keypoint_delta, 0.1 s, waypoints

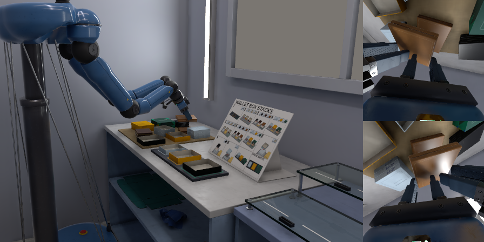R 42 393 1954, 44 80 41, -29 -31 91, 34. L 27 386 2024, 55 81 -18, -7 26 96, 35. Base. Camera 513, 0 21 98, 100 -1 0

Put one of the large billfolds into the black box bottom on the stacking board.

R472493431486501523491494511 L476484424486507508487515515 B500500500
